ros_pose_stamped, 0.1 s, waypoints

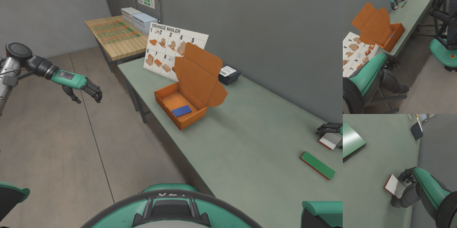R 335 -727 857, 18 -24 -95, 84 54 2, 70, tips 15 4 125, 21 90 125, 4 90 125, -13 90 121, -28 92 108. L 470 371 973, -1 -1 -100, -9 100 -1, 70, tips 14 -4 125, 21 -90 126, 4 -89 126, -13 -90 122, -27 -90 109. Base. Head 0 48. Camera 111 0 1339, 61 0 -79, 0 -100 0
right_pose: {position: {x: 0.3350, y: -0.7265, z: 0.8567}, orientation: {x: 0.473, y: 0.868, z: -0.065, w: 0.139}}
right_gripper: {position: 0.0704}
right_thumb: {thumb_x: 0.0152, thumb_y: 0.0044, thumb_z: 0.1245}
right_index: {index_x: 0.0209, index_y: 0.0896, index_z: 0.1254}
right_middle: {middle_x: 0.0043, middle_y: 0.0900, middle_z: 0.1251}
right_ring: {ring_x: -0.0129, ring_y: 0.0901, ring_z: 0.1215}
right_little: {little_x: -0.0276, little_y: 0.0919, little_z: 0.1083}
left_pose: {position: {x: 0.4702, y: 0.3706, z: 0.9727}, orientation: {x: 0.045, y: -0.999, z: 0.006, w: 0.006}}
left_gripper: {position: 0.0701}
left_thumb: {thumb_x: 0.0145, thumb_y: -0.0044, thumb_z: 0.1248}
left_index: {index_x: 0.0206, index_y: -0.0899, index_z: 0.1257}
left_middle: {middle_x: 0.0036, middle_y: -0.0891, middle_z: 0.1256}
left_ring: {ring_x: -0.0125, ring_y: -0.0901, ring_z: 0.1220}
left_little: {little_x: -0.0273, little_y: -0.0905, little_z: 0.1088}
base: {forward: 0.0000, left: 0.0000, turn_left: 0.000}
head: {pan: -0.001, tilt: 0.837}

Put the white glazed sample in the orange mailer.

right_pose: {position: {x: 0.3349, y: -0.7267, z: 0.8565}, orientation: {x: 0.473, y: 0.868, z: -0.064, w: 0.139}}
right_gripper: {position: 0.0646}
right_thumb: {thumb_x: 0.0152, thumb_y: 0.0084, thumb_z: 0.1245}
right_index: {index_x: 0.0209, index_y: 0.0846, index_z: 0.1254}
right_middle: {middle_x: 0.0043, middle_y: 0.0850, middle_z: 0.1250}
right_ring: {ring_x: -0.0129, ring_y: 0.0851, ring_z: 0.1215}
right_little: {little_x: -0.0276, little_y: 0.0879, little_z: 0.1093}
left_pose: {position: {x: 0.4703, y: 0.3707, z: 0.9725}, orientation: {x: 0.045, y: -0.999, z: 0.006, w: 0.007}}
left_gripper: {position: 0.0705}
left_index: {index_x: 0.0207, index_y: -0.0903, index_z: 0.1257}
left_middle: {middle_x: 0.0037, middle_y: -0.0888, middle_z: 0.1251}
left_ring: {ring_x: -0.0126, ring_y: -0.0904, ring_z: 0.1220}
left_little: {little_x: -0.0275, little_y: -0.0916, little_z: 0.1087}
base: {forward: 0.0002, left: -0.0003, turn_left: -0.001}
head: {pan: -0.013, tilt: 0.830}
